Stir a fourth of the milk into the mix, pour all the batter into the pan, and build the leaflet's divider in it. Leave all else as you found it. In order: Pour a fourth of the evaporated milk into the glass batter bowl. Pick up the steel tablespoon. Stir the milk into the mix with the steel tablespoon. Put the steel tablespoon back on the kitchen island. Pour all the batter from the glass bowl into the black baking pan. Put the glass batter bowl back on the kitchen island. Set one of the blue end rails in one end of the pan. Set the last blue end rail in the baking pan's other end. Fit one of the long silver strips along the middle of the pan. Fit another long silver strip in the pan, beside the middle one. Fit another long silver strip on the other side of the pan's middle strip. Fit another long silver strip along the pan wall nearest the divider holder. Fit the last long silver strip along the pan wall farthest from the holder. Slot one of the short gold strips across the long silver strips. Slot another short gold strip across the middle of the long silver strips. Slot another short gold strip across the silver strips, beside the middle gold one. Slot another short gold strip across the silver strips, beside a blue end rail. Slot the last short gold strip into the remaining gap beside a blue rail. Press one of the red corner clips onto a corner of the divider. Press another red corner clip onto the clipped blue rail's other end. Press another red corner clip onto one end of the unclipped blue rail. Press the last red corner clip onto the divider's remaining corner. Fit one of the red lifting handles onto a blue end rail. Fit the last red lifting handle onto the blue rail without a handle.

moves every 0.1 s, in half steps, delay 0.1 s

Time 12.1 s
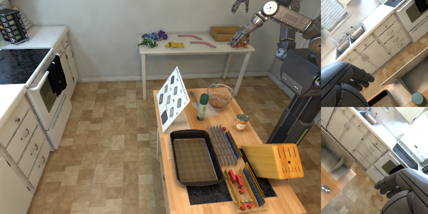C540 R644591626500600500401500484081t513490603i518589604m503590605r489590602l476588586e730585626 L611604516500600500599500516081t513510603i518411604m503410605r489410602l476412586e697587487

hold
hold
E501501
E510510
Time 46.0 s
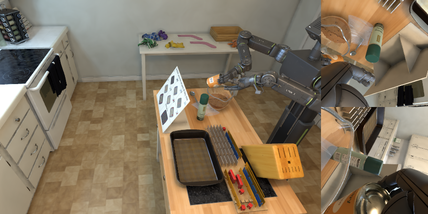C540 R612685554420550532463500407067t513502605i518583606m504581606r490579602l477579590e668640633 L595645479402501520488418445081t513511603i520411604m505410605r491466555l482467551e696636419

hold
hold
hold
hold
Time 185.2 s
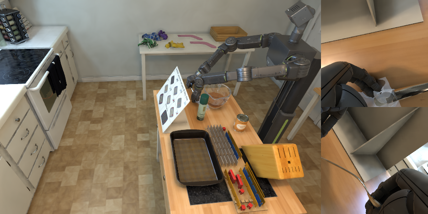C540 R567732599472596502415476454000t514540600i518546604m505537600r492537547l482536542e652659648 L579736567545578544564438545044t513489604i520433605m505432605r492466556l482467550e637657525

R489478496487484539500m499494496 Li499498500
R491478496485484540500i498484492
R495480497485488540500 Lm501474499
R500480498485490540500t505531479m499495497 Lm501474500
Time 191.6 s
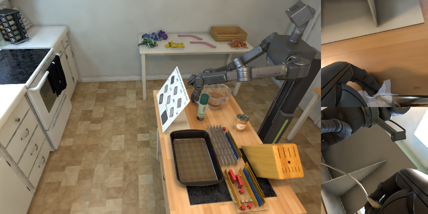C540 R565724596422560482458429444000t515539601i519544604m504536600r492538548l482537542e677698641 L579735566545578544564438545046t513489604i519430606m507432605r492466556l482467550e637657525

Li500490499
Ri497483491
Ri496483490 Lm497483502
Li501491500
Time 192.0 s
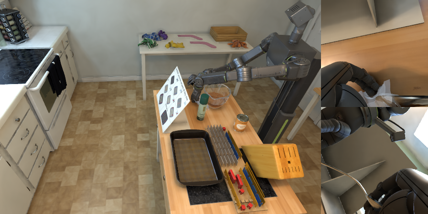C540 R565723596422560482458429444000t515539601i519544603m504536600r492538548l482537542e677698641 L579736566545578544564438545045t513489604i519430605m507432605r492466556l482467550e637657525

Ri497484491
hold
Li501491499m497482502
R501484504t507535474 Li501492499
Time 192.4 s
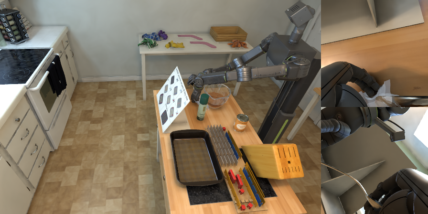C540 R565723596422560482458429444000t515539601i519544604m504536600r492538548l482537542e677698641 L579736566545578544564438545045t513489604i519431606m506433605r492466556l482467550e637657525

R499482504
R499480504
R499478506t508535473 Li501492500m497481502
R499478506
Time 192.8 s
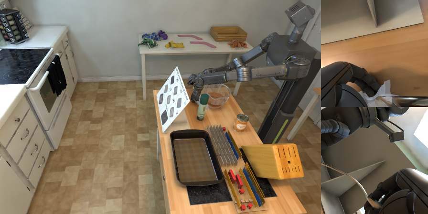C540 R565723596422560482458429444000t515539601i519544603m504536600r492538548l482537542e677697642 L579736566545578544564438545044t513489604i520431605m506433605r492466556l482467550e637657525

R499478506 Li501492500
R497480507t504531480i497486492m500493495 Lm496480502
Lm496479502
hold
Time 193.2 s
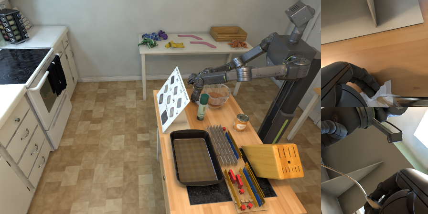C540 R565721596422560482458429444000t515538601i519543603m504535600r492538548l482537542e676697643 L579736566545578544564438545043t513489604i520432605m506434605r492466556l482467550e637657525

Rt504533479 Lm496478502
hold
Li501491501
hold
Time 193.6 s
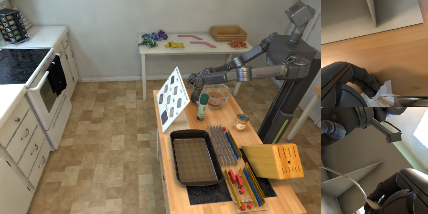C540 R564721597422560482458428444000t514537601i519543603m504534599r492538548l482537542e676697643 L579736566545578544564438545044t513489604i520432605m505434605r492466556l482467550e637657525

Lm496477501
hold
hold
hold
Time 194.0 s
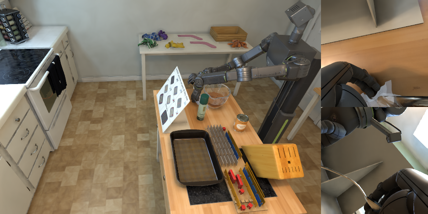C540 R564721597422560482458428444000t514537601i519543603m504534599r492538548l482537542e676697643 L579735566545578544564438545044t513489604i520432606m505434605r492466556l482467550e637657525

Li501492499m496476500
hold
hold
hold
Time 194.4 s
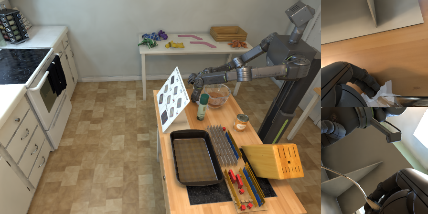C540 R564721597422560482458428444000t514537601i519543603m504534599r492538548l482537542e676697643 L579735566545578544564438545044t513489604i520433605m505434605r492466556l482467550e637657525

hold
Lm496475500
hold
hold
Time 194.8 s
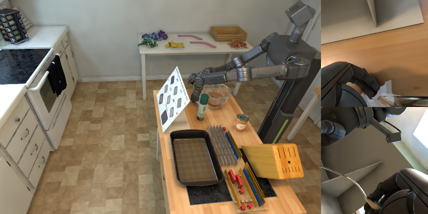C540 R564721597422560482458428444000t514537601i519543603m504534599r492538548l482537542e676697643 L579735566545578544564438545044t513489604i520432605m505433605r492466556l482467550e637657525

Li500492500
hold
Lm496475500
Li501492500
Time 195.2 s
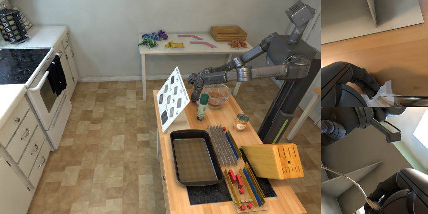C540 R564721597422560482458428444000t514537601i519543603m504534599r492538548l482537542e676697643 L579735566545578544564438545044t513489604i520432605m505433605r492466556l482467550e637657525

Lm497474500
hold
hold
hold
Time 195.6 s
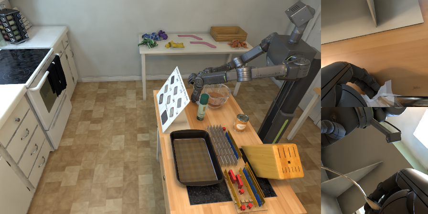C540 R564721597422560482458428444000t514537601i519543603m504534599r492538548l482537542e676697643 L579735566545578544564438545044t513489604i520432605m505433605r492466556l482467550e637657525

hold
hold
hold
hold
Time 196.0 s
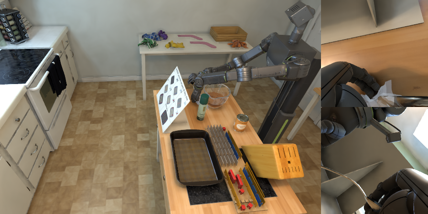C540 R564721597422560482458428444000t514537601i519543603m504534599r492538548l482537542e676697643 L579735566545578544564438545044t513489604i520432605m505433605r492466556l482467550e637657525

hold
Li501492501
hold
Li501496500
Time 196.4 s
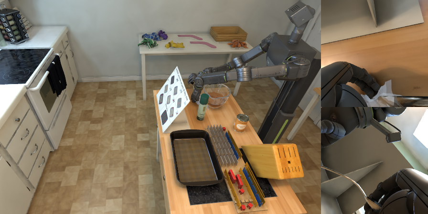C540 R564721597422560482458428444000t514537601i519543603m504534599r492538548l482537542e676697643 L579736566545578544564438545046t513489604i520429605m505433605r492466556l482467550e637657525

hold
Li501497500
Li500498500m498473500
Li500499500
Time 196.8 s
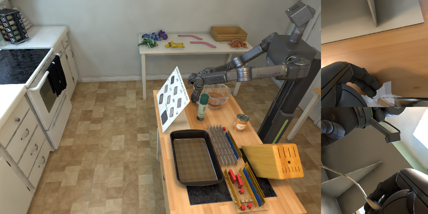C540 R565721597422560482458428444000t514537601i519543603m504534599r492538548l482537542e676697643 L579735566545578544564438545045t513489604i520429606m505434605r492466556l482467550e637657525

hold
Li500499500
Li500501500
Lm498475498
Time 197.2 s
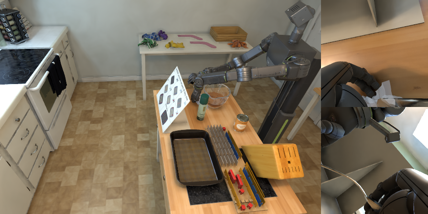C540 R564721597422560481458428445000t514538601i519543603m504534599r492537548l482537542e676697643 L579736566545578544564438545047t513490604i520430605m505430606r492466556l482467550e637657525

Rt505528481i497485491 Lt501496501i500502500m498477499
Lt501494501i500502500m498479499
Ri497484491 Lt501493501i500502500
Lt501492500m499481500
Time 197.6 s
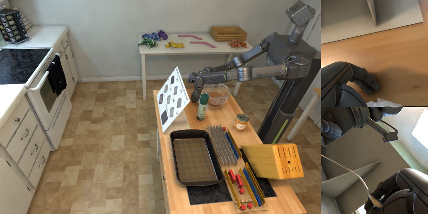C540 R565720598422560481458428445000t513540600i519544603m504534598r491537547l482536542e676696643 L579735566545578543564438546052t512494605i520431606m505428606r492466556l482467550e637657525

Lt501492500m499481500
Lt501491500m499482501
Lm499483501
Lt501491500
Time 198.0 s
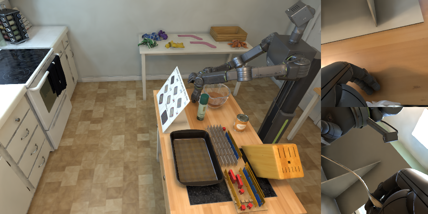C540 R564720597422560481458428445000t513540601i518544603m504534598r491537547l482536542e676696643 L579735566545578543564438546049t512492605i520432605m505429606r492466556l482467550e637657525

Lt501491499m500484501
Rt506528482 Lt501491499
Lt501491499m500485501
hold
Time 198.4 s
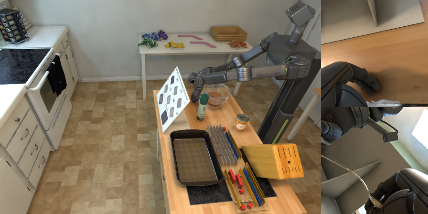C540 R564720597422560481458428445000t513540601i518544603m504534598r491537547l482536542e676696643 L579736566545578543564438546047t513490605i520432605m505430606r492466556l482467550e637657525

Lm499486501
Lt501492499r500499499
Lm499487501
hold
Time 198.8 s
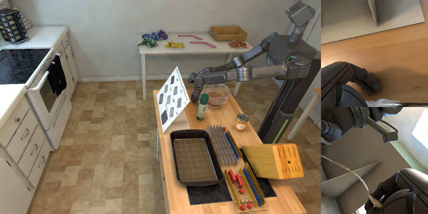C540 R564720597422560481458428445000t513540601i518544603m504534598r491537547l482536542e676696643 L579736566545578543564438546046t513489604i520432605m505430606r492466556l482467550e637657525

Lt500492499m499488501
hold
Ri497483490 Lt500491500m499489502r500501501
hold
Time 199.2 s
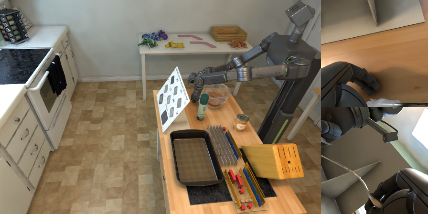C540 R564720597422560481458428445000t513540601i518544603m504534598r491537547l482536542e676696643 L579736566545578543564438546046t513489604i520432605m505430605r492466555l482467550e637657525

hold
Ri496484491 Lm499489502
R502494500 Lm499490501
Lt500490499
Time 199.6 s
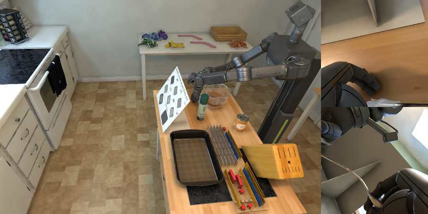C540 R564720597422560481458428445000t514540601i520543603m504534598r491537547l482536542e676696643 L579736566545578543564438546046t513490605i520432605m505431606r492466556l482467550e637657525

hold
Lm499491501
hold
hold
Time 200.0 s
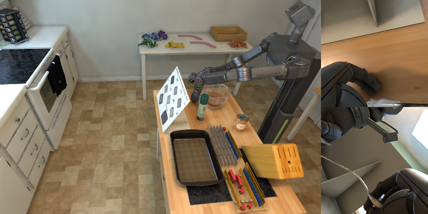C540 R564720597422560481458428445000t514540601i520543603m504534598r491537547l482536542e676697643 L579736566545578543564438546045t513489604i520432605m505431605r492466556l482467550e637657525

hold
Lm499492502
Lt500490499
hold
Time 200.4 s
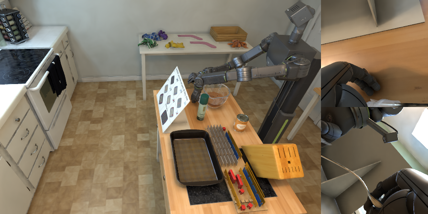C540 R564720597422560481458428445000t514540601i520543603m504534598r491537547l482536542e676697643 L579736566545578543564438546045t513489604i520432605m505431605r492466556l482467550e637657525

hold
Lm500493502r500499500
hold
hold
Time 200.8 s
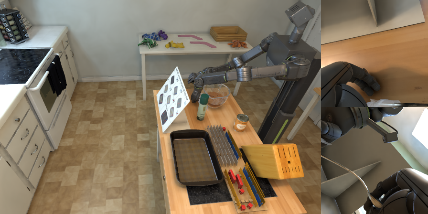C540 R564720597422560481458428445000t514540601i520543603m504534598r491537547l482536542e676697643 L579736566545578543564438546045t513489604i520432605m505431605r492466556l482467550e637657525

Ri496484490
R500494502
Ri496483490 Lm499493503
Rt507528482 Lr500501500
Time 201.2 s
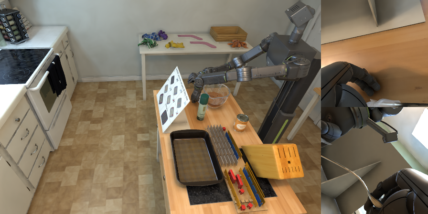C540 R564720597422560481458428445000t513540601i519543603m504534598r491537547l482536542e676697643 L579736566545578543564438546044t512489604i520432605m506432605r492466556l482467550e637657525

hold
hold
hold
Lm499492501
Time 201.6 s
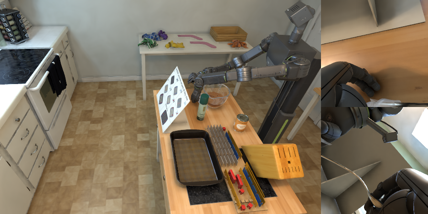C540 R564720597422560481458428445000t513540601i519543603m504534598r491537547l482536542e676697643 L579736566545578543564438546044t512489604i520432605m505433606r492466556l482467550e637657525

hold
Lt500491500
hold
L510502500t501496500i500496500m499487501
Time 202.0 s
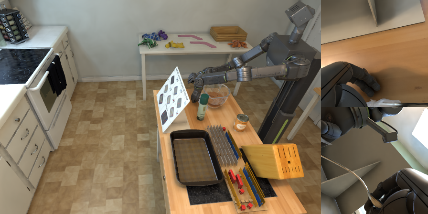C540 R564720597422560481458428445000t513540601i519543603m504534598r491537547l482536542e676697643 L579736566545578543564438546044t512489604i520432605m505433606r492466556l482467550e637657525

L510488500m499486500
Rt507527482 L510472500t501496500r500500499
L507458496t501496500m500489500
R502498500493500497500i496482489 L505444497t502497500m500496500r500499500
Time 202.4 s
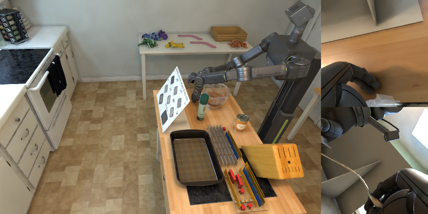C540 R564720597422560481458428445000t513540601i519543603m504534598r491537547l482536542e676696644 L580734566546578543563438546051t512490605i520429605m504423606r492466555l482467550e636655523

R500506500486500491500t507526483 L504432497t502498500m501506500
R500512500479502486500t507526484m500495496 L504424499t502500500m501509500r500500501
R498516500474502481500 L502420500t501501500
R498518500471500479500 L500414498t501503500
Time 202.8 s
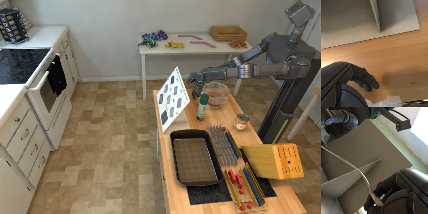C540 R564722597425562477455426449000t514542600i520543603m504533598r491537547l482536542e676696643 L580724566546578544563437545049t513488605i520428605m505424606r492466555l482467550e634646518

R498518498469500478500 L496402499t500504500
R499516496467500478500 L496392499t499504500m500501499
R501516496469500478500 L493384497
R501516496469498478500 L496398499
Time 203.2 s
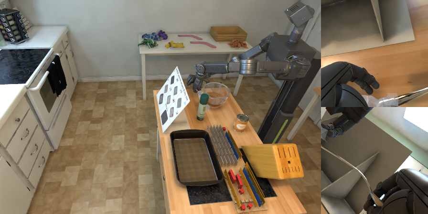C540 R564725596433566466446425462000t513541600i520543603m504533598r491537548l482536542e674695642 L579708566545578544563437546051t513491605i520428605m506428606r492466556l482467550e634636514

R503518493469498476500 L498434500
R502518491469496476500
R504518489469496476500 L502492500
R504516487469496476500i496482489
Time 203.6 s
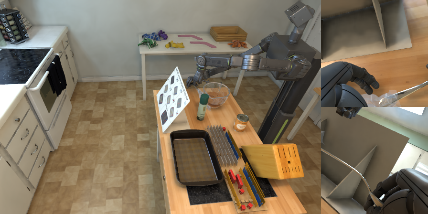C540 R564729595442567454437427473000t513541601i520543603m504533598r491537548l482536542e671693641 L578695566546577544563437545052t513493605i520428605m506429605r492466556l482467550e634630514

R505516485468496474500
R505514483468494474500t508527483 L504498499
R508514480468494474500t508528482m500496497
R507510484473494479500
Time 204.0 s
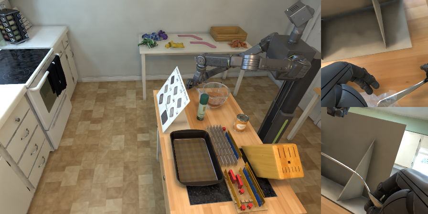C540 R565733592452565441429432483000t513540601i519543603m504533598r491537547l482536542e667691637 L578695566546577544563437545052t513493605i520428605m506429605r492466556l482467550e634630513

R506504491483498485500
hold
Rt509528482
R504492499m500496498
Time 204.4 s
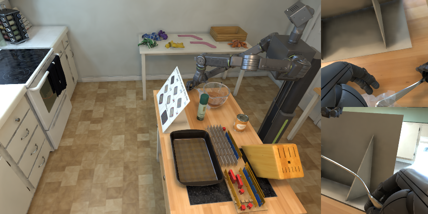C540 R565735589459562433424437487000t513540601i519543603m504533598r491537547l482536542e665689634 L578695566546577544563437545052t513493605i520428605m506429605r492466556l482467550e634630514

hold
hold
hold
hold
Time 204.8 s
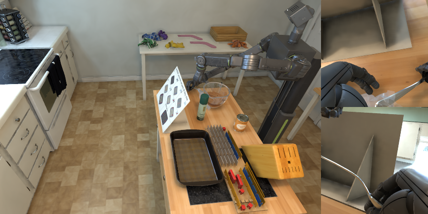C540 R565735589459562433424437488000t513539601i519542603m504533598r491537547l482536542e665689634 L578695566546577544563437545052t513493605i520428605m506429605r492466556l482467550e634630514

hold
hold
hold
hold
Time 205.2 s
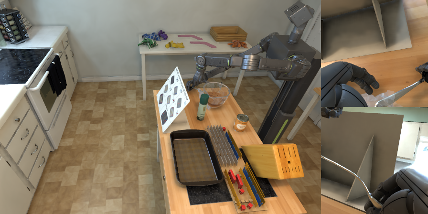C540 R565735589459562433424437488000t513539601i519542603m504533598r491537547l482536542e665689634 L578695566546577544563437545052t513493605i520428605m506429605r492466556l482467550e634630514

hold
hold
hold
hold
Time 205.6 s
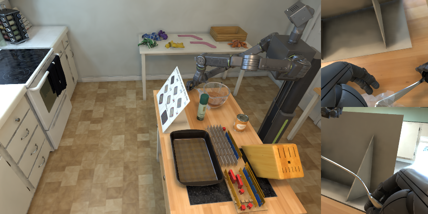C540 R565735589459562433424437488000t513539601i519543603m504533598r491537547l482536542e665689634 L578695566546577544563437545052t513493605i520428605m506429605r492466556l482467550e634630514

hold
hold
hold
hold
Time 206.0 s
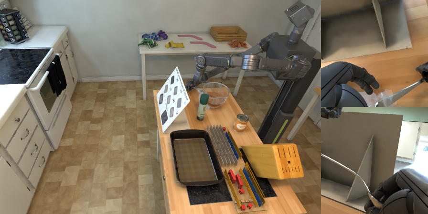C540 R565734589459562433423437488000t513540601i519543603m504533598r491537547l482536542e665689634 L578695566546577544563437545052t513493605i520428605m506429605r492466556l482467550e634630514

hold
R504496501497500496500
hold
Rt510528482
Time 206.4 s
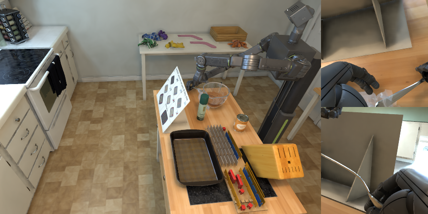C540 R565734589460562433423437488000t513540601i519543603m504533598r491537547l482536542e665689634 L578695566546577544563437545052t513493605i520428605m506429605r492466556l482467550e634630514

hold
hold
hold
hold
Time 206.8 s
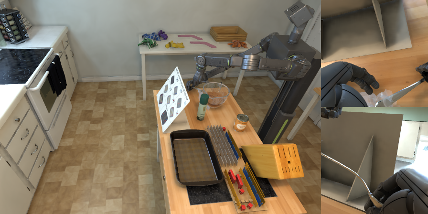C540 R565734589460562433423437488000t513540601i519543603m504533598r491537547l482536542e665689634 L578695566546577544563437545052t513493605i520428605m506429605r492466556l482467550e634630514

hold
hold
hold
hold
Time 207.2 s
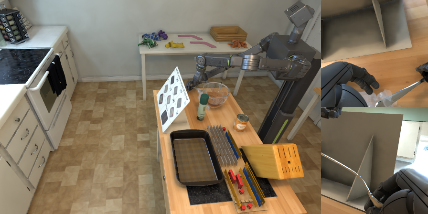C540 R565734589460562433423437488000t513540601i519543603m504533598r491537547l482536542e665689634 L578695566546577544563437545052t513493605i520428605m506429605r492466556l482467550e634630514

hold
hold
hold
hold
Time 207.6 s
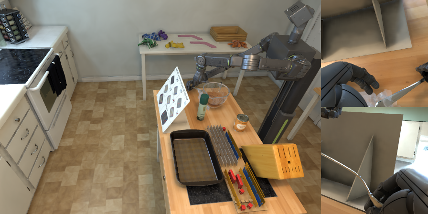C540 R565734589460562433423437488000t513540601i519543603m504533598r491537547l482536542e665689634 L578695566546577544563437545052t513493605i520428605m506429605r492466556l482467550e634630514

hold
hold
hold
Ri497481488
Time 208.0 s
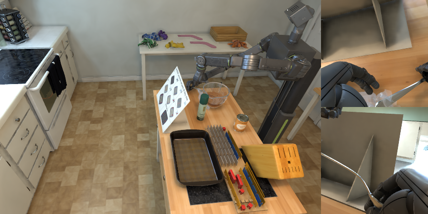C540 R565734589460562433423437488000t513540601i519543603m504533598r491537547l482536542e665689634 L578695566546577544563437545052t513493605i520428605m506429605r492466556l482467550e634630514

hold
hold
hold
hold
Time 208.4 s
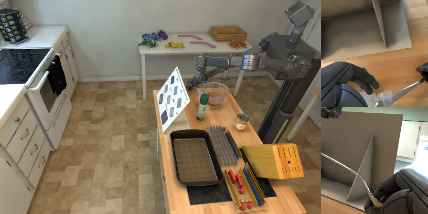C540 R565734589460562433423437488000t513540601i519543603m504533598r491537547l482536542e665689634 L578695566546577544563437545052t513493605i520428605m506429605r492466556l482467550e634630514

hold
hold
Rm500496497
hold
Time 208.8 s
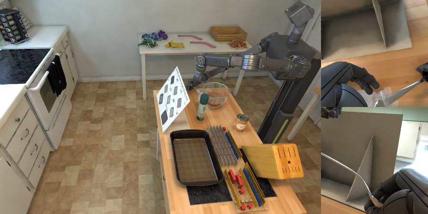C540 R565734589460562433423437488000t513540601i519543603m504533598r491537547l482536542e665689634 L578695566546577544563437545052t513493605i520428605m506429605r492466556l482467550e634630514

hold
hold
hold
hold
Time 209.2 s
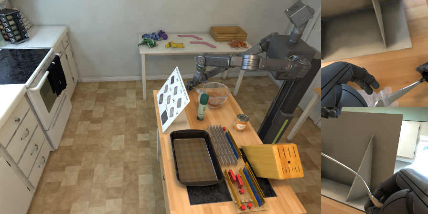C540 R565734589460562433423437488000t513540601i519543603m504533598r491537547l482536542e665689634 L578695566546577544563437545052t513493605i520428605m506429605r492466556l482467550e634630514

hold
hold
hold
Rt511528482
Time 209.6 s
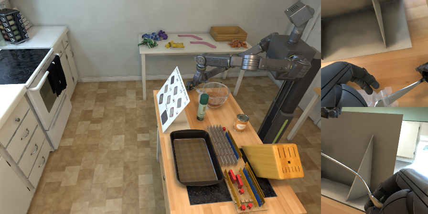C540 R565734589460562433423437488000t513540601i519543603m504533598r491537547l482536541e665689634 L578695566546577544563437545052t513493605i520428605m506429605r492466556l482467550e634630514

hold
hold
hold
hold
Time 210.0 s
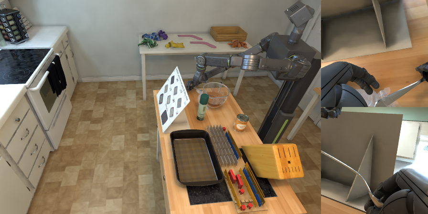C540 R565734589460562433423437488000t513540601i519543603m504533598r491537547l482536542e665689634 L578695566546577544563437545052t513493605i520428605m506429605r492466556l482467550e634630514

hold
hold
hold
hold
